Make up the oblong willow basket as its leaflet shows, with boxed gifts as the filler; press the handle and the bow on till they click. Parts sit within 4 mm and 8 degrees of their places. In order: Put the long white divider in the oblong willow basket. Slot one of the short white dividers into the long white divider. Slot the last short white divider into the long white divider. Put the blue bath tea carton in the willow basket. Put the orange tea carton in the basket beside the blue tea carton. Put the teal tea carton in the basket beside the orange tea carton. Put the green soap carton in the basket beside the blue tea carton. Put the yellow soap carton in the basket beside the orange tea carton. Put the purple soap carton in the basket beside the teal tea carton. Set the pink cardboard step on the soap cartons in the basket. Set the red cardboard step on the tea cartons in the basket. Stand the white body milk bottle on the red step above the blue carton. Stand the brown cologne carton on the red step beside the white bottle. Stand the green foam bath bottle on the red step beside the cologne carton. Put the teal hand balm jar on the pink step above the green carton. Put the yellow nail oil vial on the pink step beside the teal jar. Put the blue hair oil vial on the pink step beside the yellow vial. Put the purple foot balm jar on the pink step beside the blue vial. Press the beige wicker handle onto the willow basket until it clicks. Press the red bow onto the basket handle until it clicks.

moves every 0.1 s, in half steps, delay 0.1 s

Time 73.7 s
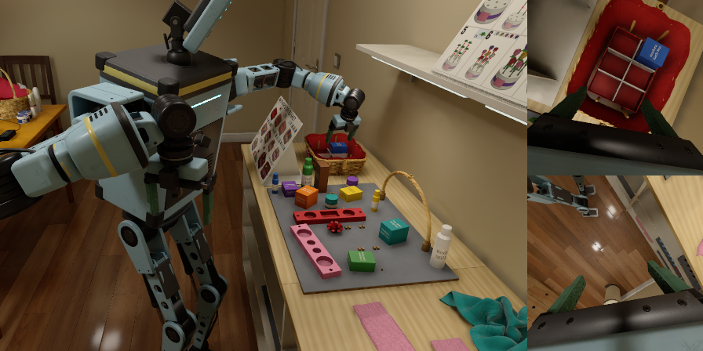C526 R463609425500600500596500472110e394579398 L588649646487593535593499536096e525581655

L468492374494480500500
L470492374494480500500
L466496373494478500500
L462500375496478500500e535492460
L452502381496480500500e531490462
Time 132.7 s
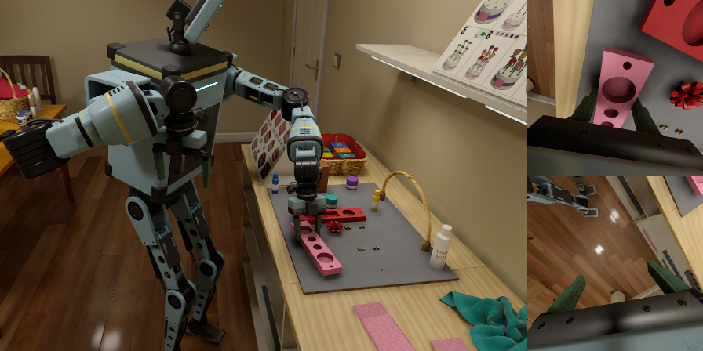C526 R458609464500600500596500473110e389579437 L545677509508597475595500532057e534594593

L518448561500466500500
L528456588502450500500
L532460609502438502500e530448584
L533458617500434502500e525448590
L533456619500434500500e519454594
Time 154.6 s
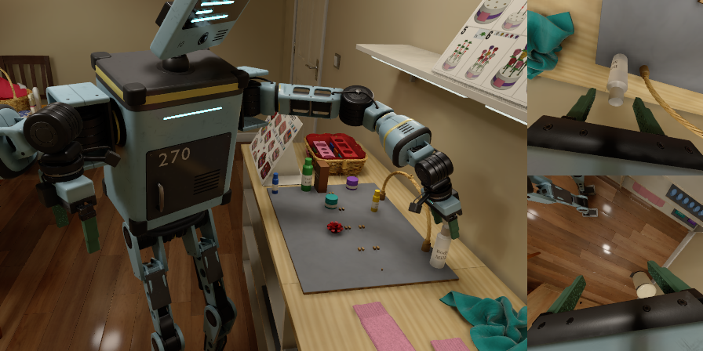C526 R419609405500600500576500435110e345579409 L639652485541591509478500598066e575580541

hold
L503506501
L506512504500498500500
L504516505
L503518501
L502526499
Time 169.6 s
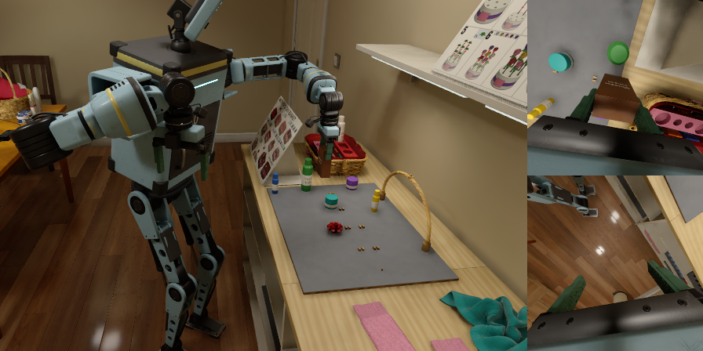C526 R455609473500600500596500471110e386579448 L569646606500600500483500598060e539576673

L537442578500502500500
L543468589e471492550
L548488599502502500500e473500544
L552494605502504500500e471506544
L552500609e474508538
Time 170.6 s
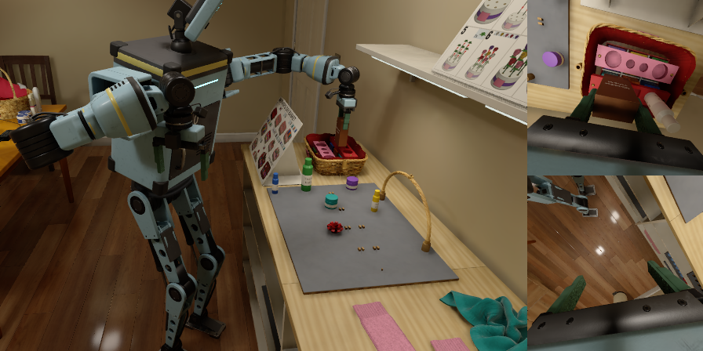C526 R455609474500600500596500471110e386579448 L594636660500600499487501599060e526575694

L530524562e504508494
L518530533
L507522512
L502508502500500500500
hold
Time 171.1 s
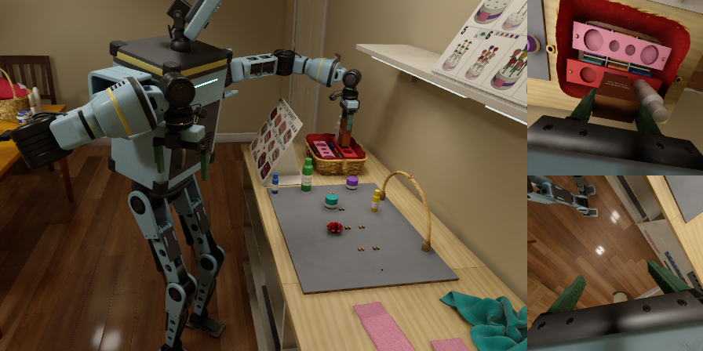C526 R455609474500600500596500471110e386579448 L600642671500600500488500599060e527577693

hold
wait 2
L498502498
L498508498
L500520498
L500526500
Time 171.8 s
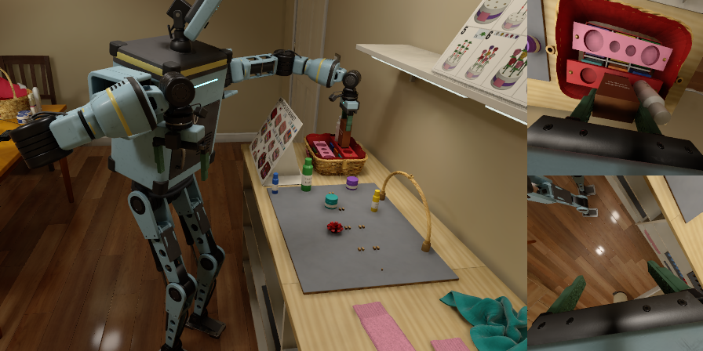C526 R455609474500600500596500471110e386579448 L600643671500600500488500599060e527577694

L500526500
L500520500
hold
L498502500
hold
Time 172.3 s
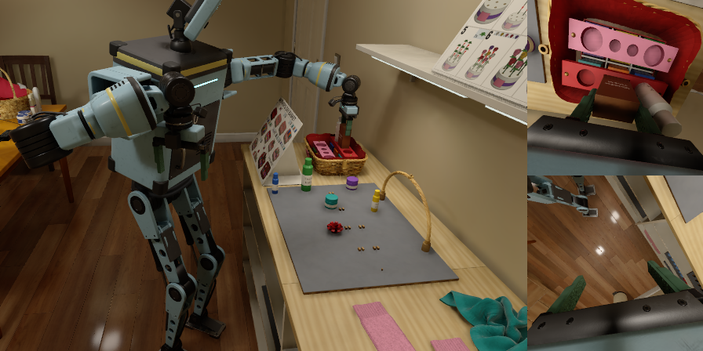C526 R455609474500600500596500471110e386579448 L600648671500600500488500599060e528579693

hold
L500502500500502500515
L500502500500502500514
hold
hold
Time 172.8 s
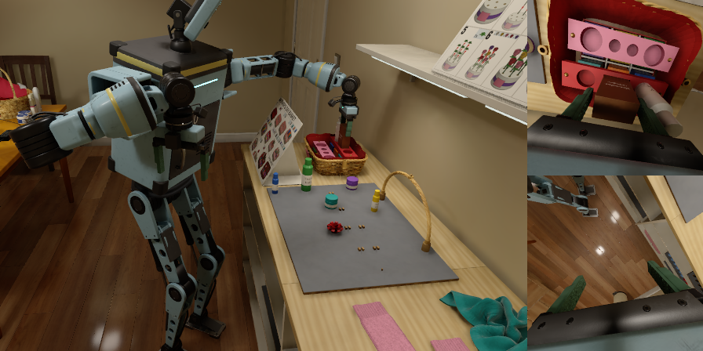C526 R455609474500600500596500471110e386579448 L600648671500600500489500599075e527579693

hold
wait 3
L500480500
L500456500
L500438498
L494434494500500502492
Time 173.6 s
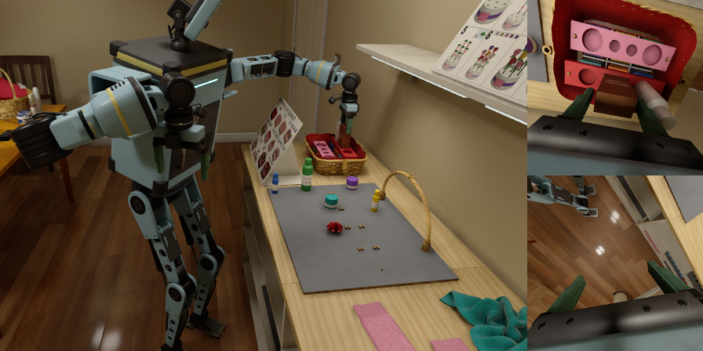C526 R455609474500600500596500471110e386579448 L600644671500600500489500599074e527578694

L480448473500504504500
L465470446500508506500e496484504
L447488421500512508500e500488500
L434498404499516510500e504492494
L430508398499518512500
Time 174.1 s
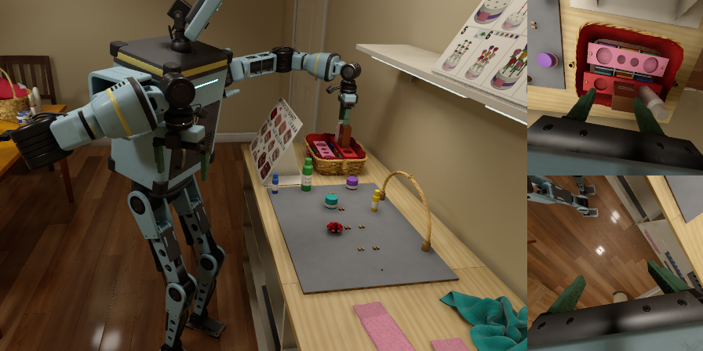C526 R455610474500600500596500471110e386579448 L592633660496600500495500600066e526574695

L428518395499516512500
L430522396499516512500
L430520398501516512500
L430522398501516512500e531494454
L430520398499518512500e533492446
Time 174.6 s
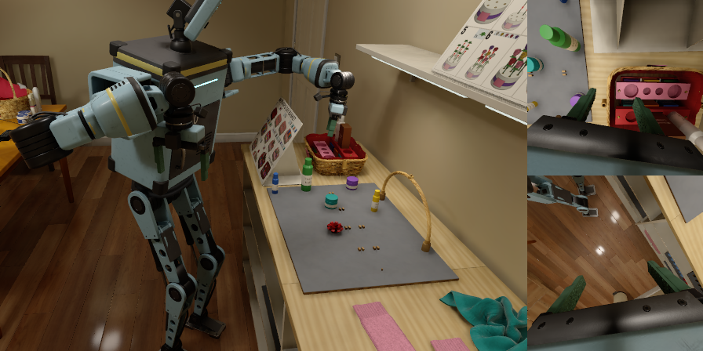C526 R455609474500600500596500471110e386579448 L574637632486599502510499599066e531574688

L428520397501518512500
L430522400501516510500
L441534414502514508500
L454544431500510508500
L469548456500506506500e517516457
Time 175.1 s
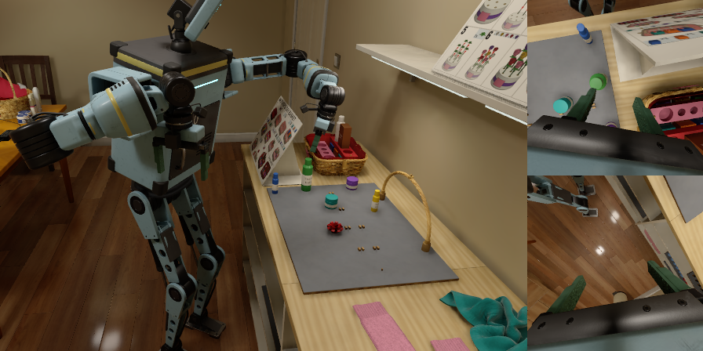C526 R455609474500600500596500471110e386579448 L556643606478597507526499597066e539574672

L481546475500504504500e510514471
L493530490
hold
hold
hold
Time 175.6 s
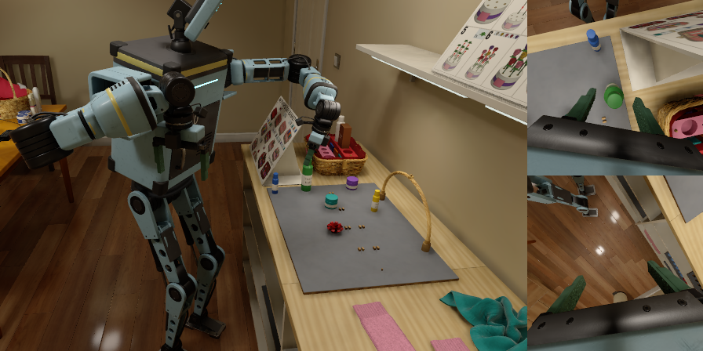C526 R455609474500600500596500471110e386579448 L551653599475597508529500596066e542578665

hold
L502510500
L502524500
L500538500
L500542500500500500485
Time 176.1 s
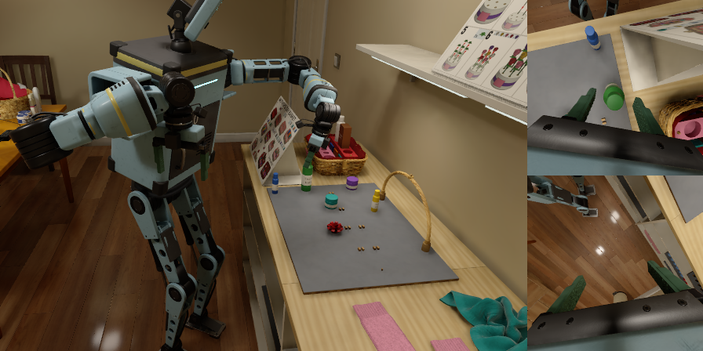C526 R455609474500600500596500471110e386579448 L551655599475597507529500596066e542579665

L500536500
L500526498
L500516500
L500506500
hold
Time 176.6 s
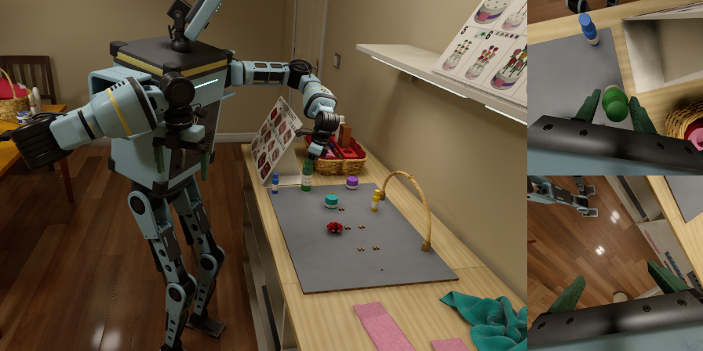C526 R455609474500600500596500471110e386579448 L551663599475597508529500596051e542583663

L500498500500500500485
hold
hold
hold
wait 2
L502480500
